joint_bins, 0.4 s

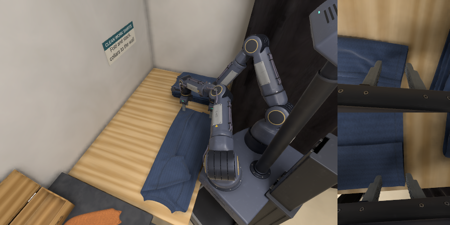R joints -6 47 -6 113 -39 26 8, 416 -175 51, 0 0 -100, 50 -87 0, 48. L joints -47 97 -68 47 59 71 37, 583 -81 51, 0 0 -100, 49 -87 0, 48. Torso joints 580. Base. Camera -82 529 980, 55 -38 -74, -61 -79 -5

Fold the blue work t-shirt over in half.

123 145 119 126 123 113 137 112 131 135 133 131 129 117 125 112 128 128 128 128
